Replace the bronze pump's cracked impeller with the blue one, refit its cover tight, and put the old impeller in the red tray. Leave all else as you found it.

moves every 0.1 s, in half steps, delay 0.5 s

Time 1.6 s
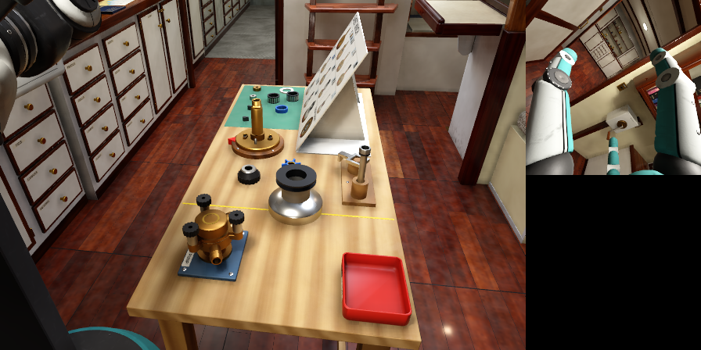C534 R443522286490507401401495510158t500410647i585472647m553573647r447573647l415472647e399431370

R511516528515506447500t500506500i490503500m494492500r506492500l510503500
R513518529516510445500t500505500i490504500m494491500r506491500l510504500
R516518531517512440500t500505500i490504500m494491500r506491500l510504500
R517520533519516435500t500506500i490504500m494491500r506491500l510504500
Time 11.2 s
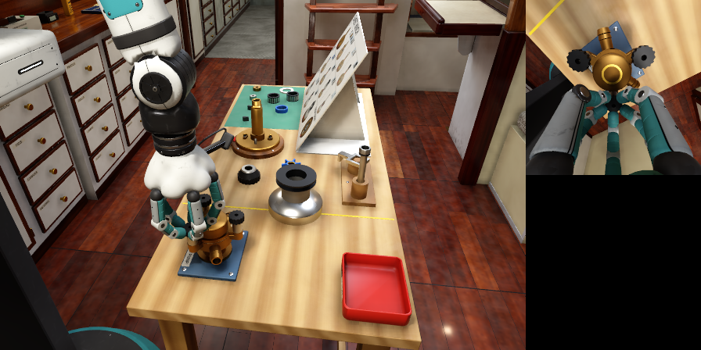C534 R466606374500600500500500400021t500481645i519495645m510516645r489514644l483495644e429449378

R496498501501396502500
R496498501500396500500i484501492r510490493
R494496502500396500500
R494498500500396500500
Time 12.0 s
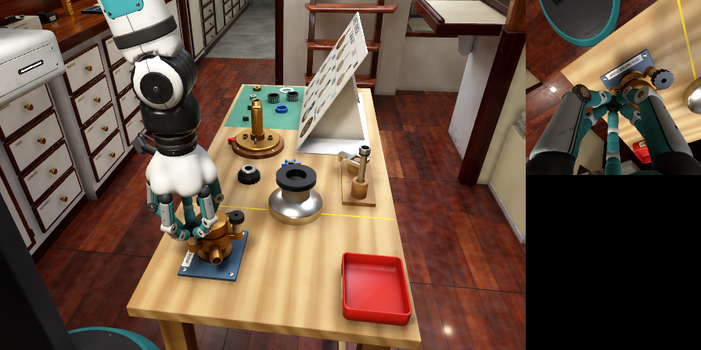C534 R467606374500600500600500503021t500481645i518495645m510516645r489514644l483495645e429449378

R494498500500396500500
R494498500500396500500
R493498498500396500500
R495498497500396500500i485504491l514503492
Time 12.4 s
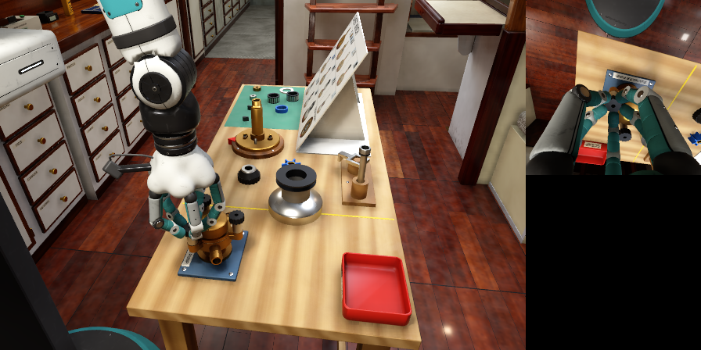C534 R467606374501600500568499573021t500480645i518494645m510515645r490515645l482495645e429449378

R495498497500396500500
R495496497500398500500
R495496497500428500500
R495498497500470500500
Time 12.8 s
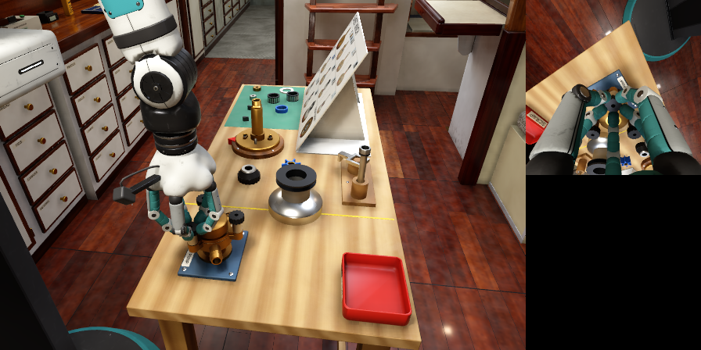C534 R467606375500600500495500600021t500480645i518494645m510515645r490514644l482495645e429449378

hold
hold
Rt500506497i490502495m496491495r506493495l509502495
R497498497500504500500t500501499i497500499m499498499r502498499l502501499
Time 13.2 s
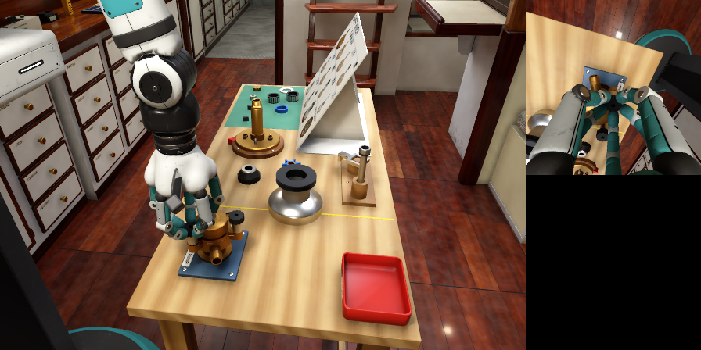C534 R467606375500600500428500569021t500480645i518495645m510515645r490514644l483494645e429448378

R497498497500506500500t500499500i501500500m500501500r500501500l499500500
R497498497500514500500r500501500
R497498497500550500500i501500500m501500500r500501500
R497498499500586500500t500499500m501501500l500499500
R497498499500602500500i501500500r499500500
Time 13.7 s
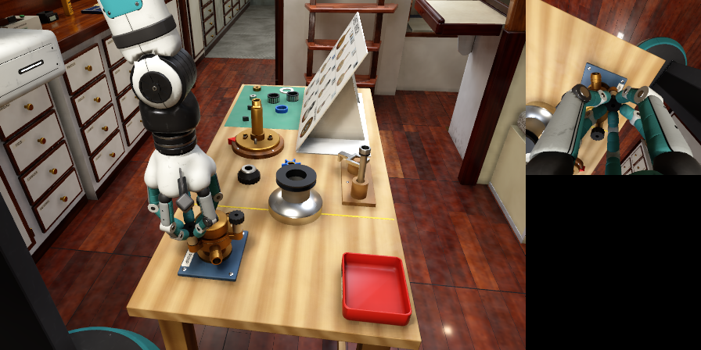C534 R466606375500600500423500564021t500480645i519494645m510515645r489514645l482494645e429448378

R497500499500604500500r499500499l501498499
R497500499500604500500
R497498499500604500500t500501500
R497498499500604500500
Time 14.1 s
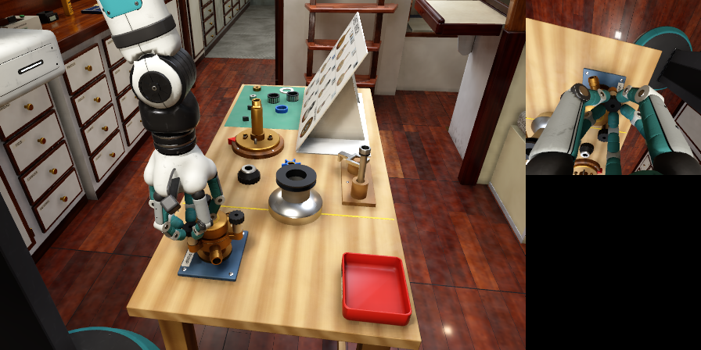C534 R466606374500600500443500582025t500478645i520494645m511516645r489516645l480495646e429448378

R497498499500604500500
R497498499500602500500r500499500l502500499
R497498497502602499500
R497498497502604499500
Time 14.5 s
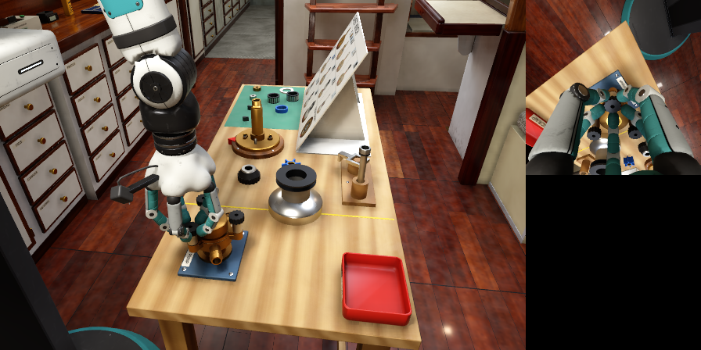C534 R466606375500600500529500596027t500477645i521494645m512517645r488517645l480493645e429449378

R497498499500604500500r501498500
R497498499500604500500r501498499l500501500
R496498499500604500500r501498499
R496498499500604500500
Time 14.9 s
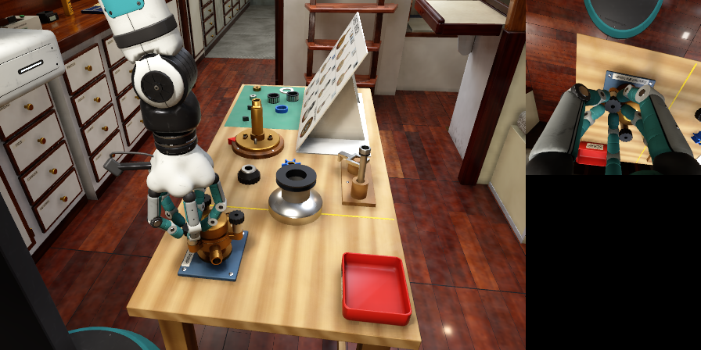C534 R467606375500600500583500556026t500478645i521494645m512517645r488517645l480493645e429449378

R497498499500604500500
R497500499500604500500r500497499
R497500499500604500500
R497498499499604498500m499499499
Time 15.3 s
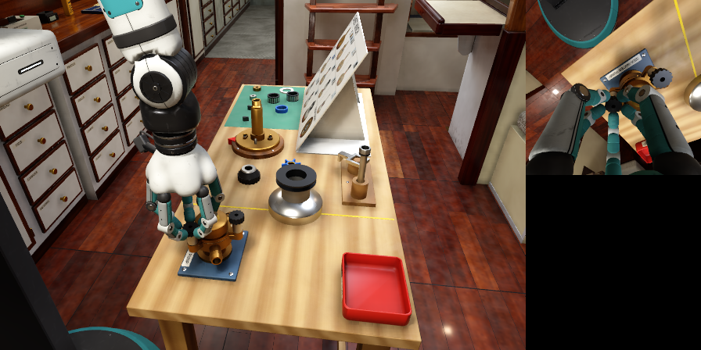C534 R466606374500600500598500479027t500478645i521494645m512518645r488517645l480493644e429449378

R497498499499602498500
R497498499502602499500r501498499
R497498499502604499500
R497498499500604500500
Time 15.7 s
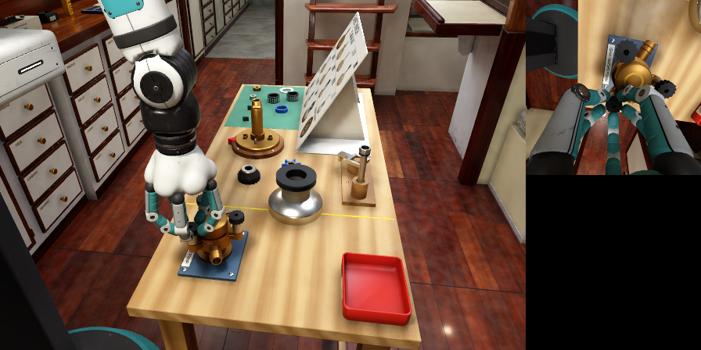C534 R466606374500600500553500415026t500478645i521494645m512518646r488516645l480494644e429449378

R497498499500604500500r501499500
R497498499500600500500
R497498499500568500500
R497498499500526500500r500500499
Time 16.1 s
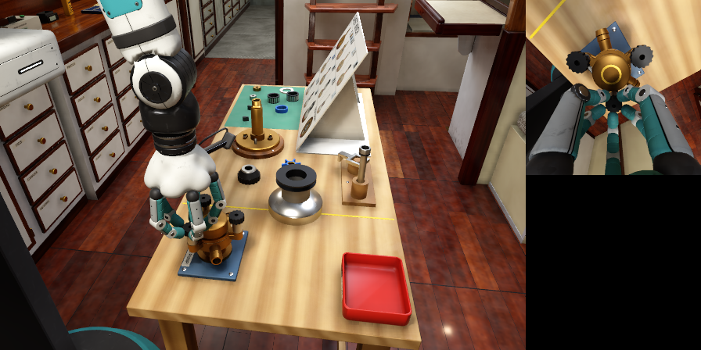C534 R466606374500600500477500403026t500478645i521494646m512517645r488515644l480494644e429449377

hold
hold
Rt500498499i501500499m501501500r499502500l498499500
Rt500494500i506498500m505506501r495507502l493497501
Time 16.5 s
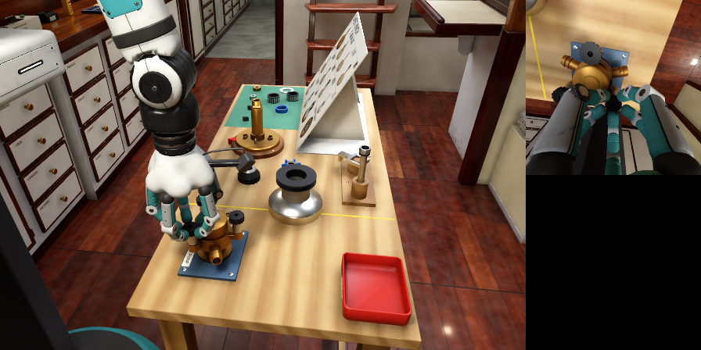C534 R466606374500600500415500447025t500478646i521494646m511517645r489515645l480494645e429449377

Rt500492500i509497500m506508501r494509502l491497501
Rt500493501i508497501m506507501l492497501
Rt500495501m504504501r497505501l495498501
Ri502499501l497499501
Rm501501501
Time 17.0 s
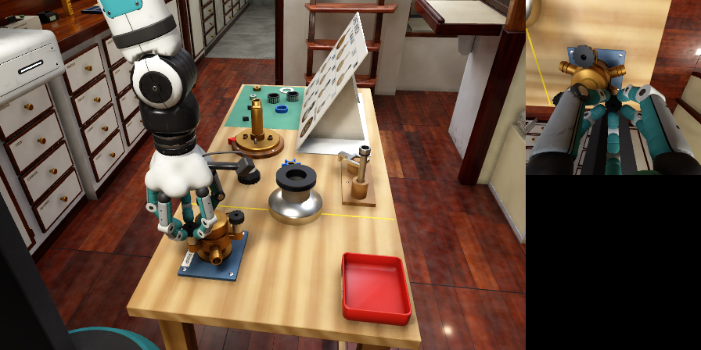C534 R466606374500600500414500448027t500477645i522494645m512517645r488516644l480493645e429449377

Rr499501501
hold
hold
Rt500502500i498500500m498498500r501498500l502501500
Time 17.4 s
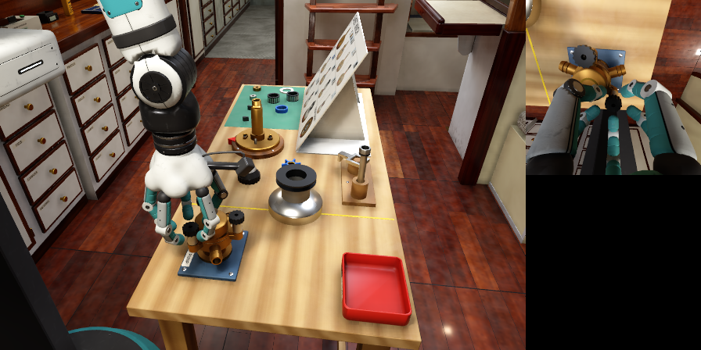C534 R466606374500600500414500448046t500469646i530491646m518525646r482525646l471490646e429449377

Rt500504500i496501500m497496500r503496500l504502500
Rt500504500i496501500m497496500r503496500
Rt500504500i496501500m497496500r503496500l504501500
Rt500501500i497501499m498497499r502497499l502501499
Rt500505498i492503497m495493496r505493496l508502497
Rt500501500i498501500m500499500r500499500l501500500
Rt500503499i496501499m497496499r503496499l504501499
Rt500506497i492502496m494492496r506492496l508503496
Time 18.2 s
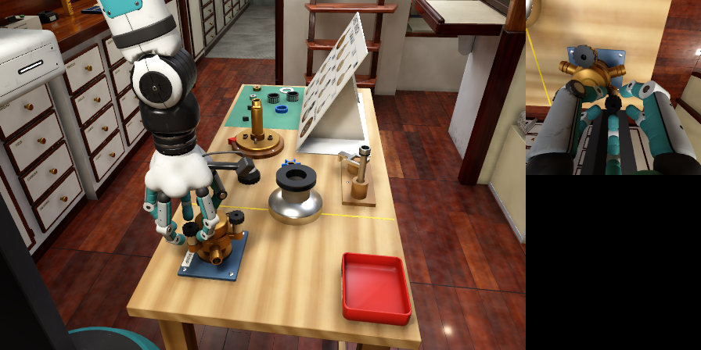C534 R466606374500600500414500448041t500472646i528491646m517523647r483523647l473491646e429449377

Rt500498501i502499501m501502501r499501501l498499501
Rt500498502r497504502l496499502
Rt500496503i505499503m504506503r495507503l494498504
Rt500499501r498504502l497499502
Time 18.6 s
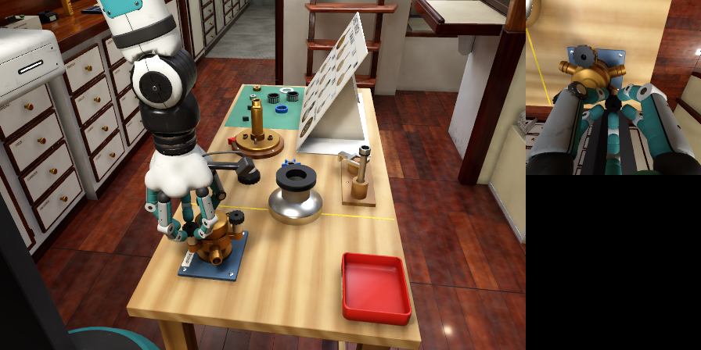C534 R466606374500600500414500448030t500475645i522493645m513518645r487518645l478493645e429449377

Ri501500500m501501500r499501500l499500500
hold
Rt500504500i496501500m498497500r502497500l504501500
Rt500506500i495501500m497496500r503496500l504501500
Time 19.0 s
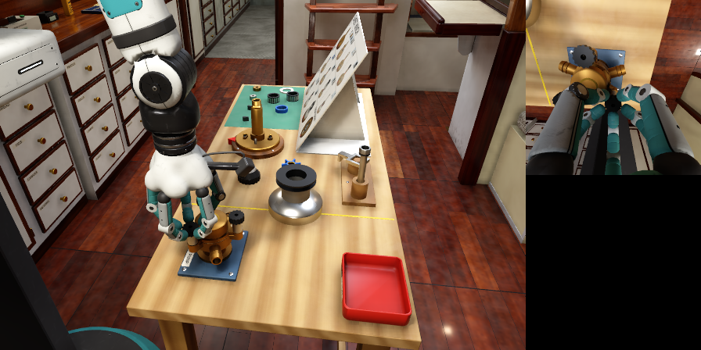C534 R466606374500600500414500448029t500475646i522493645m513518645r487517645l478493645e429449377

R497500499499498498500l504501500
R497500499499496498500t500506500i495502500m497495500r503496500l505502500
R497500499500478500500t500501500i495502500m497496500r503496500l505502500
R497500499500440500500i500500499m497496500r503496500l505502500
R497500499500408500500t500504499i497501499m499497499r502498499l502501499
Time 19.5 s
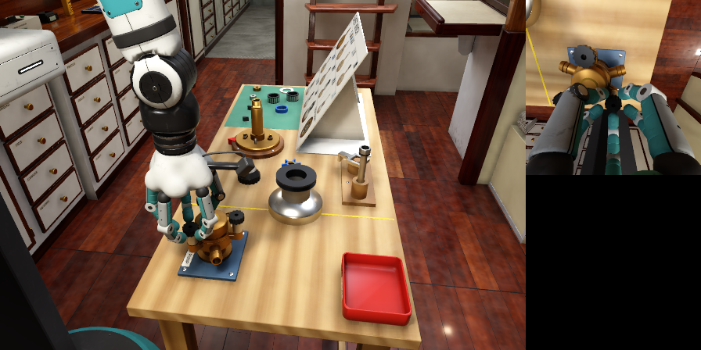C534 R466606374500600500414500448032t500476647i523493647m514520647r486519647l477492647e429449377

R497500499500398500500t500509496i490503495m495492495r506493495l509503495
R497500499500396500500t500514493i482505491m491486490r509488491l515505491
R497498499500396500500t500516492i480505489m489483488r511485489l518506489
R497498499500396500500t500515492
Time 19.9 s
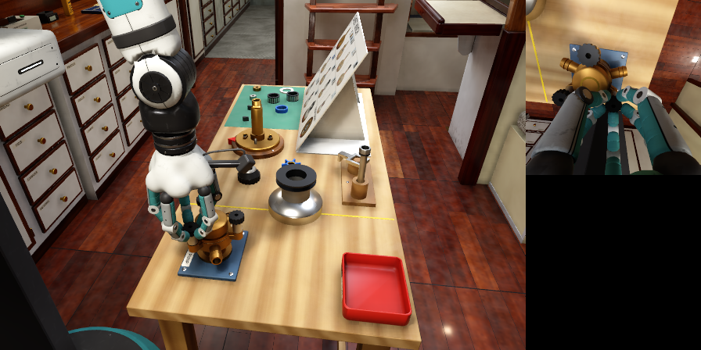C534 R467606374500600500422500437024t500480648i520494648m511516648r488516647l481494647e429449378

R497498499500396500500
R497498499500396500500m491483489
R497498499500396500500
R497498499500396500500
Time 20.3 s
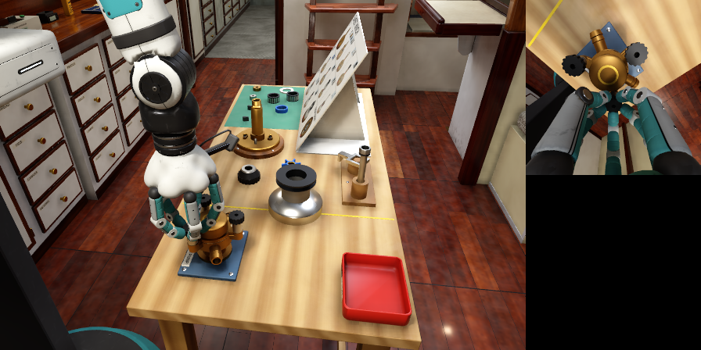C534 R466606374500600500489500401021t500481647i519495647m510516647r489514647l483494647e429449378

R496498499500396500500
R496498499500396500500
R496498499498396501500
R496498499498396501500
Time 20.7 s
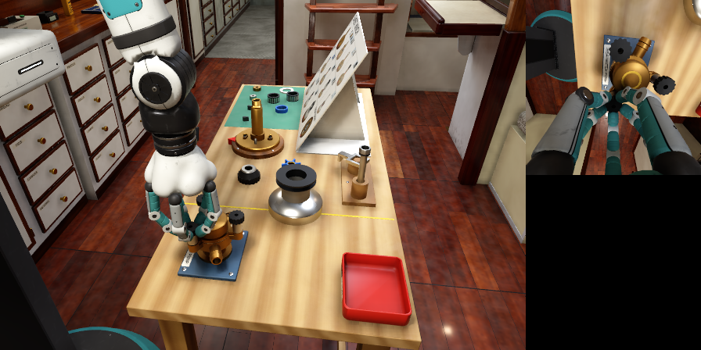C534 R467606374500600500563500422021t500482647i518495647m510516647r489514646l483495646e429449377

R496498499500396500500
R496498499500396500500
R496498499500396500500m492482489r512486490
R496498499500396500500
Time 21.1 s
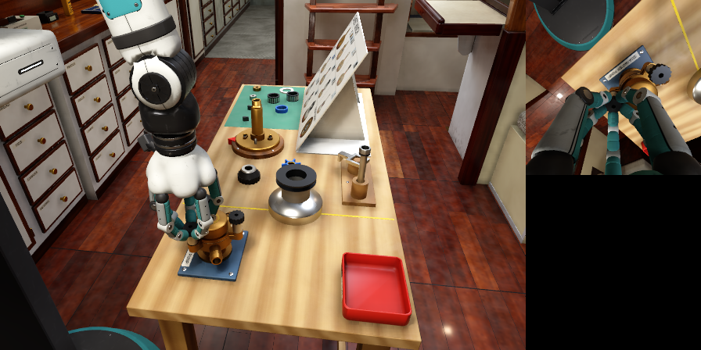C534 R467606374500600500600500491021t500482647i518495647m510516647r489514646l483495646e429449377

R496498499500396500500
R496498499498396501500
R496498499498396501500
R496498499500396500500
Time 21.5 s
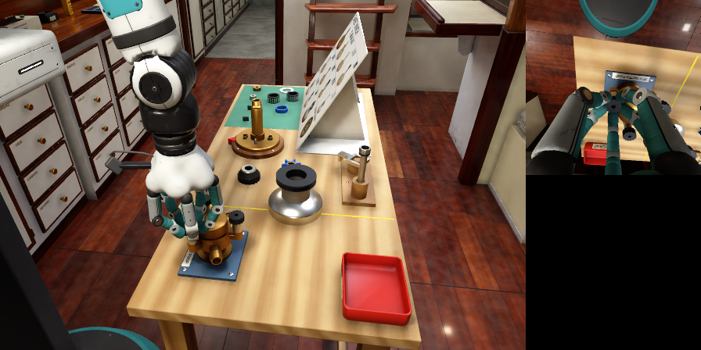C534 R467606374501600500576500565021t500482647i518495647m510516647r489514647l482495646e429449378

R496498499500396500500
R496496499500398500500
R496496499500406500500
R495498497500444500500
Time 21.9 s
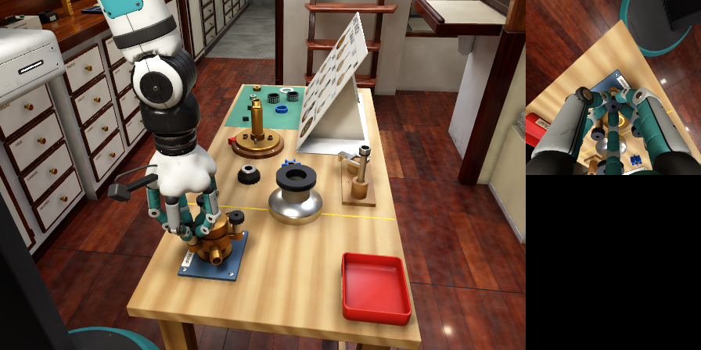C534 R467606374500600500507500600020t500482647i518494647m510515647r489514646l482495646e429449378

R495498497500482500500
hold
Ri483506490m492482489r511486489l518504490
Rt500510495i488504493m494487493r508490493l513503493
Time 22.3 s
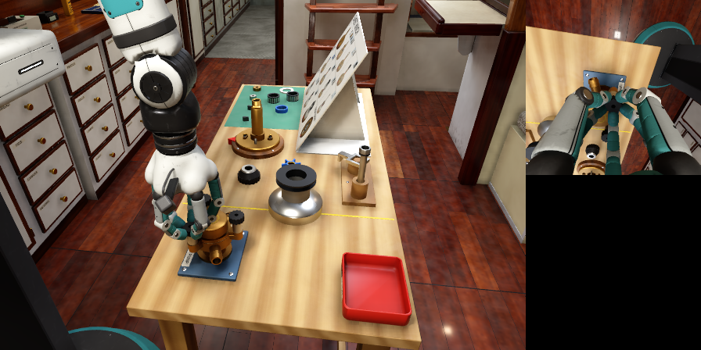C534 R467606374500600500435500576020t500482647i518494647m510515647r489514646l482495646e429449378

R496498499500502500500t500503498i496501498m498496498r503497498l504501498
R496498499500504500500t500499500i500499500m500501500r500501500l499500500
R497498497500506500500
R497498497500516500500i501500500m501501500r500501500
R497498499500552500500t500499500r500501500l500500499
R497498499500588500500t500497499i504500499m502502499r498502499l498499499
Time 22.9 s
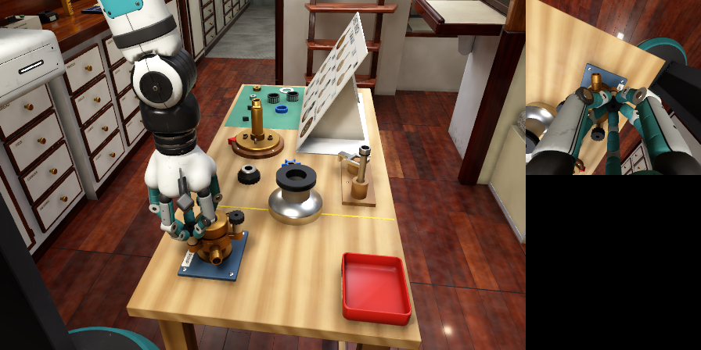C534 R467606374500600500423500564021t500481647i518494647m510515647r489515646l482494646e429449378

R497500499502602499500t500494499i505499499m503504499r496504499l495498499
R497500499502604499500i504499500m503504500l494497500
R497498499500604500500t500498500l497498500
R497498499500602500500
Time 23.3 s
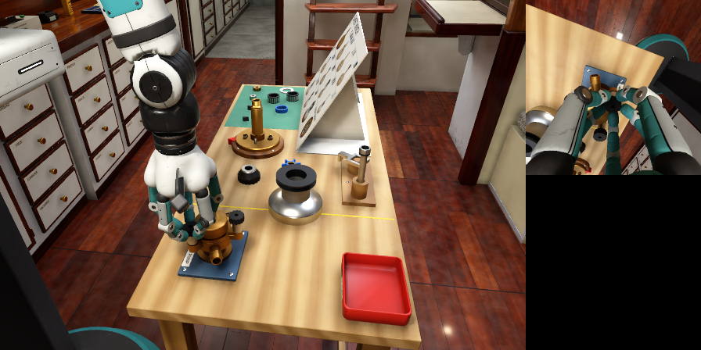C534 R466606374500600500438500578025t500479648i520493647m511517647r488517647l480494647e429448378

R497498499500602500500m501500500l501500500
R497498499500604500500
R499498498500604500500
R499498498500604500500
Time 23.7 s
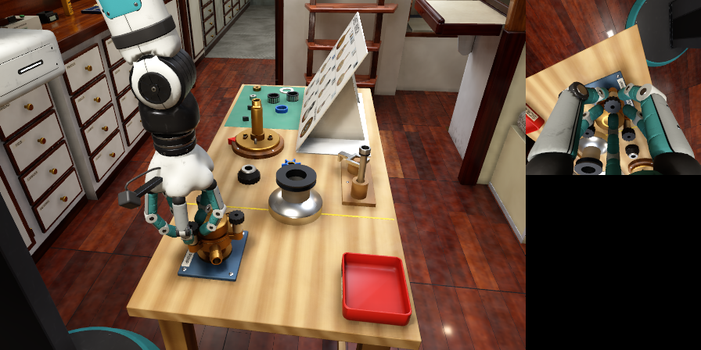C534 R466606374500600500502500600034t500474647i524493646m514520646r485520646l475492646e429449377

R497498499500604500500
R497498499502604499500
R497498499502604499500
R497498499500604500500
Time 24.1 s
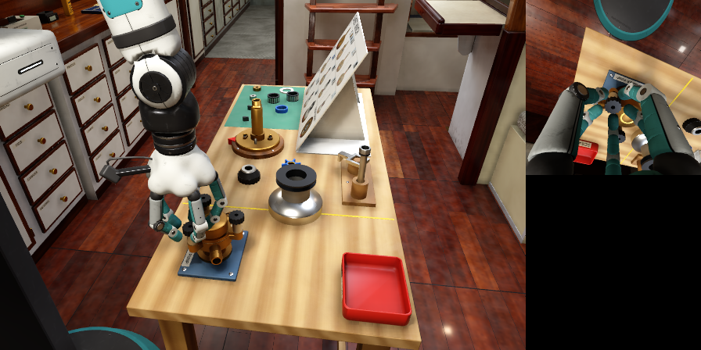C534 R466606374500600500572500569035t500475647i524493647m515520646r485521646l476492646e429449378

R497498499500602500500
R497498499500602500500
R497500499500604500500
R497500499499604498500
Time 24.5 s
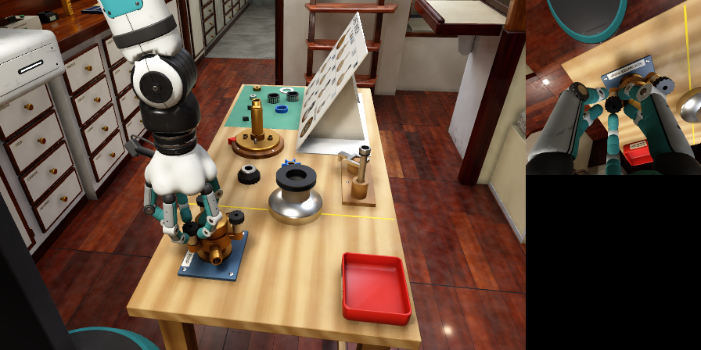C534 R466606374500600500599500486035t500475647i524493647m515520646r485521646l476492646e429449377

R497498499499604498500
R497498499500604500500
R497498499502604499500
R497498499502604499500
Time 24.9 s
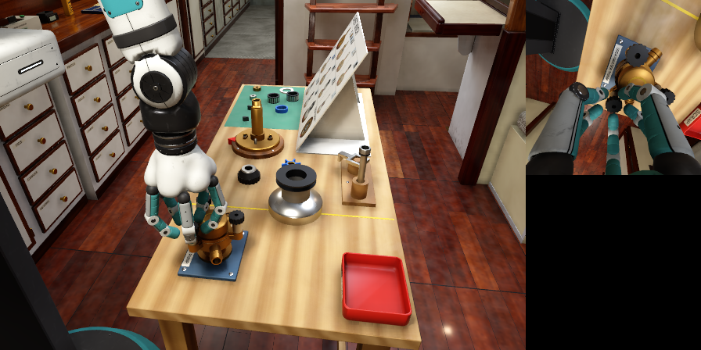C534 R466606374500600500568500426035t500475647i524493647m515520646r485521646l476492646e429449378

R497498499500604500500
R497498499500602500500
R497498499500598500500
R497498499500564500500
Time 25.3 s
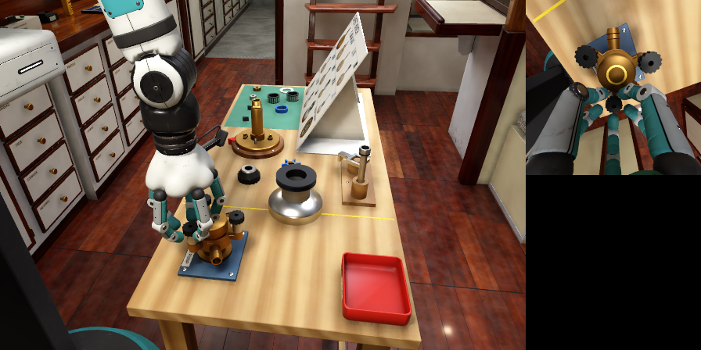C534 R466606374500600500495500400035t500475647i524493647m515520646r485521646l476492646e429449378

hold
R497498499500504500500
hold
hold
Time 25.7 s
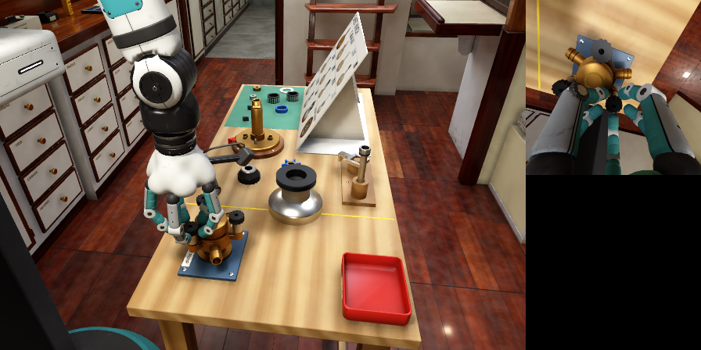C534 R466606374500600500425500433035t500475647i524493647m515520646r485521646l476492646e429449378

R497500499499498498500t500502500i499500500m499499500
R497500499499496498500t500505500i495501500m497497500r502497500l504501500
R497498499500496500500t500505500m497496500
R499498496500488500500t500505500i495501500m497496500
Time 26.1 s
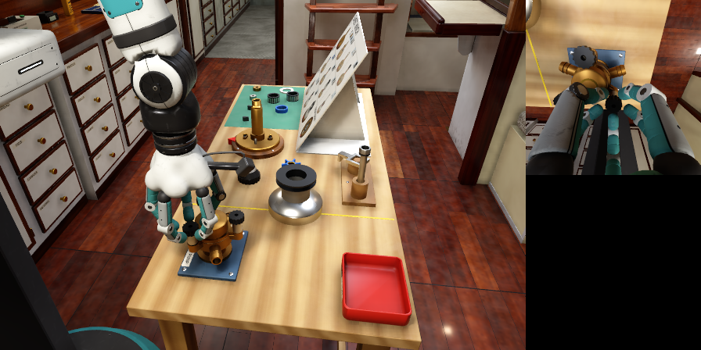C534 R466606374500600500414500450035t500475647i524493647m515520646r485521646l476492646e429449378

R499498496500452500500t500505500i495502500m497496500r503497500l504502500
R497498499500414500500t500500499i495502499m497496500r503497500l504502500
R496498499500400500500t500500499i499500499m497496500l504502500
R496500499500396500500m500500499r502496500l499500499
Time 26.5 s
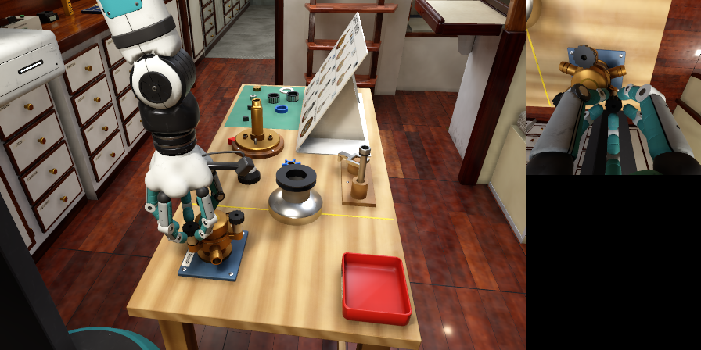C534 R466606374500600500415500448031t500478647i522493647m514519647r485520646l477492646e429449378

R496500499500396500500t500505499i494501497m497496497r501498499l503502498
R497498499500396500500t500508497i488503495m495492495r504495497l508504496
R497498499500396500500t500511496i484504493m492487493r507492494l512504494
R497498499500396500500t500510495m493487493
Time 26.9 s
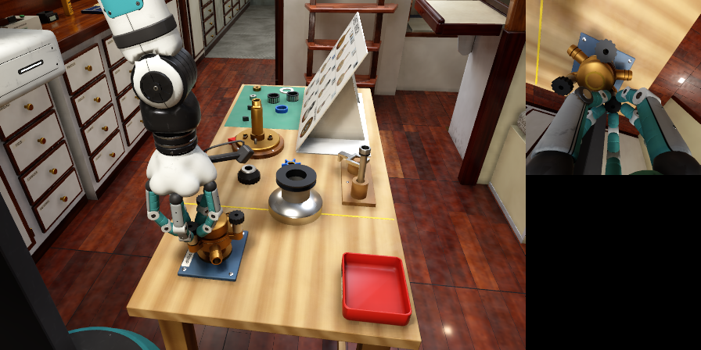C534 R467606374500600500446500416024t500480647i519495647m511516647r488517646l481493647e429449378

R497498499500396500500
R497498499500396500500m494487493
R497498499500396500500
R497498499500396500500
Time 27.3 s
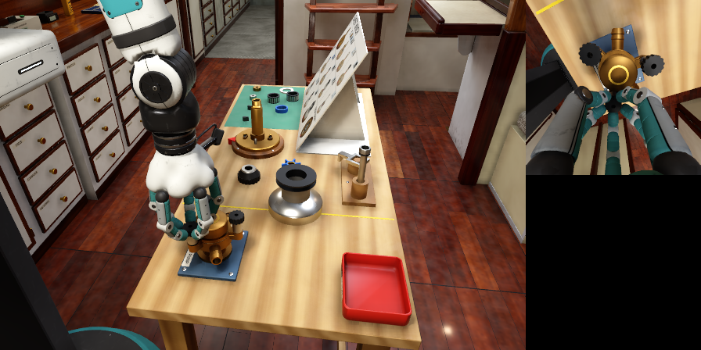C534 R467606374500600500532500405022t500481647i518495647m510516647r489515646l482494646e429449378

R497498499500398500500
R497498497498396501500
R497498499498396501500
R497498499500396500500m495486493r508493495l511502495
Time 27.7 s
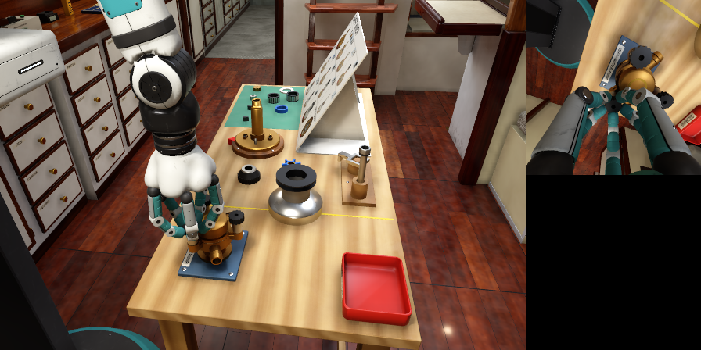C534 R467606374501600500585500448021t500482647i518495647m510516647r489515646l482494646e429449378

R497498497500396500500
R497498499500396500500
R497498499500396500500
R497498499500396500500
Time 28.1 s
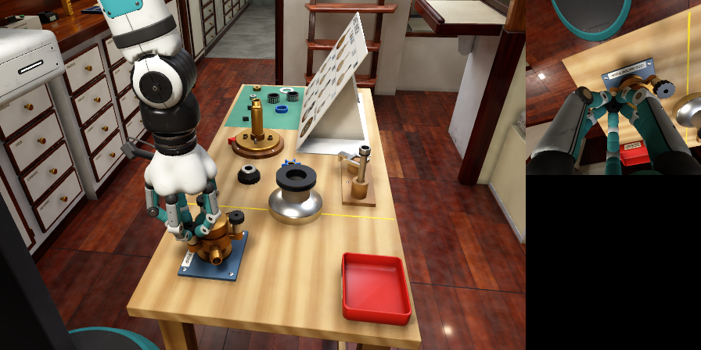C534 R467606374500600500597500524021t500482647i518495647m510516647r489515646l482495646e429449378

R497498499500396500500
R497498499500396500500
R497498499499396498500
R497498499499396498500i487505493l512501495
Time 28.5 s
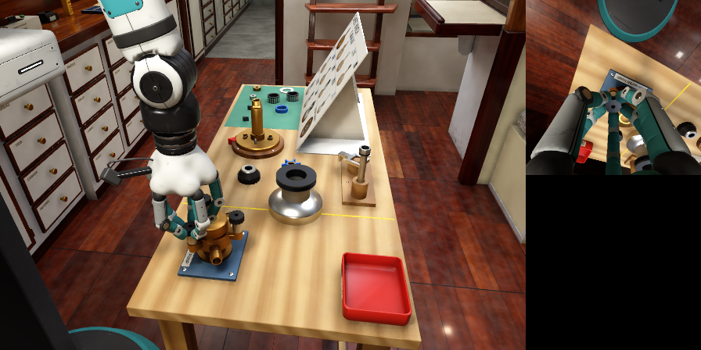C534 R467606374500600500551500586021t500481647i518495647m510516647r489515646l482494646e429449377

R497498499500400500500
R497498499500432500500
hold
R497498499500496500500t500506497i490503495m497489495r505496497l507500496
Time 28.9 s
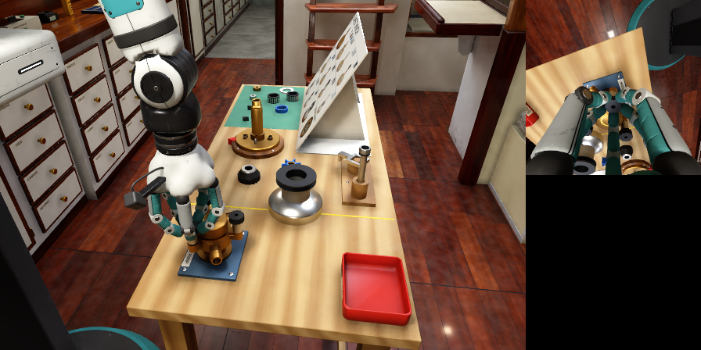C534 R467606374500600500474500596021t500481647i518495647m510515647r489515646l482494646e429449377

hold
Rt500505498i491503496m497491496r504497497l506501497
Rt500503499i496501498m499496498r502499499l503501499
R497498499500502500500t500501500i500501500m500501500r500501500l500500501
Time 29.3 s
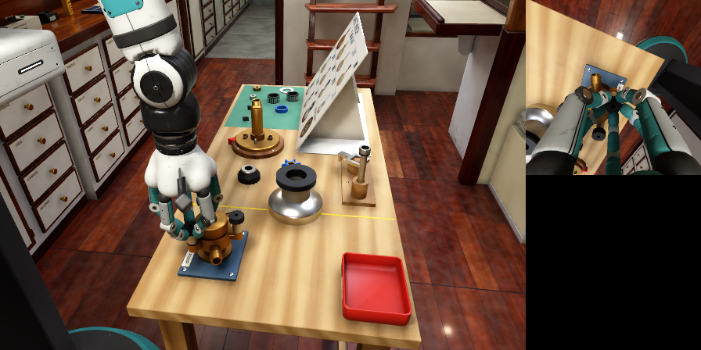C534 R467606374500600500424500565021t500481647i518495647m510516647r489515646l482494647e429448378

R497498499500504500500t500500499i501500500
R497500499500508500500t500499500m500501500r500501500l500499500
R496500499502540499500t500499499i501500499m501500499r499501499l499500499
R497500499501580497500t500498499i502499499m502502499r498502499l498499499
R497498497500600500500t500495499i506498499m504504499r497504500l495498499
R497498499500602500500t500495500i505498500m503504500l496499500
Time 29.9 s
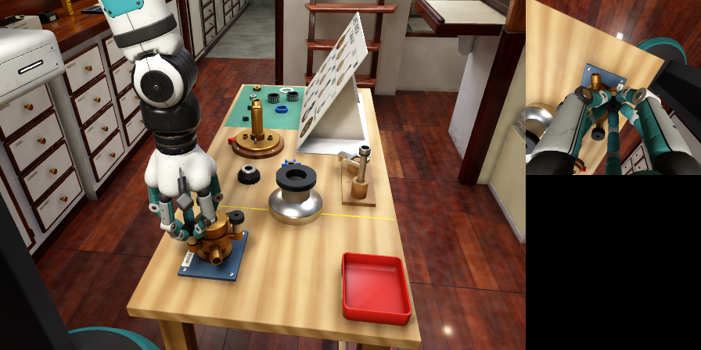C534 R467606374500600500424500565023t500480647i519494647m511516647r489516646l481494647e429448378

R497498499500602500500t500497500i503499500r498502501
R497498499500604500500m501501500
R497498499500604500500
R497498499500604500500
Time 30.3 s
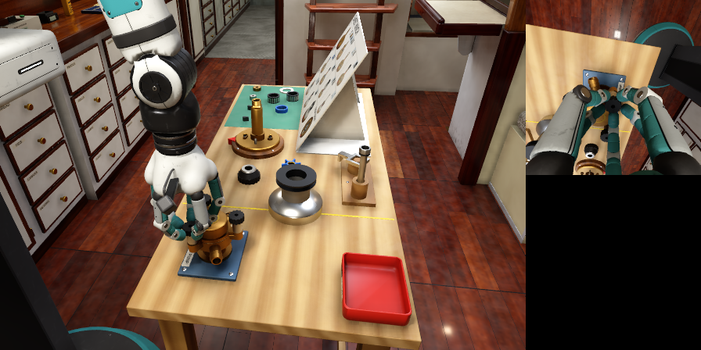C534 R466606374500600500457500590027t500478646i521494647m512518646r487518645l479493646e429449377

R497498499500604500500
R499498498500604500500
R499498498502604499500
R497500499502604499500
